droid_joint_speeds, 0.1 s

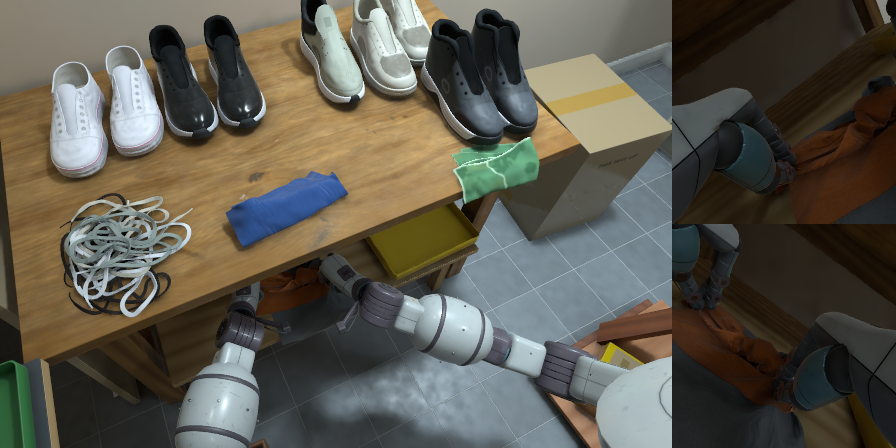R joints 71 10 -48 95 -15 -61 48, 856 105 384, 37 5 -93, 92 13 37, 0, tips 21 52 154, 30 63 155, 6 59 154. L joints 80 51 -51 92 27 -26 36, 920 292 393, 39 -11 -92, -88 26 -40, 0, tips 22 -47 154, 31 -64 155, 6 -61 153. Torso joints 89. Base. Camera 342 345 1495, 50 -25 -83, -43 -90 1

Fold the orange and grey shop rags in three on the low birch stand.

[0.00, 0.00, 0.00, 0.00, 0.00, 0.00, 0.00, 1.00, 0.000, 0.000, 0.000, 0.000, 0.000, 0.000, 0.000, 0.000, 0.000, 0.00, 0.00, 0.00, 0.00, 0.00, 0.00, 0.00, 1.00, 0.000, 0.000, 0.000, 0.000, 0.000, 0.000, 0.000, 0.000, 0.000, 0.000, 0.000, 0.000, 0.00]
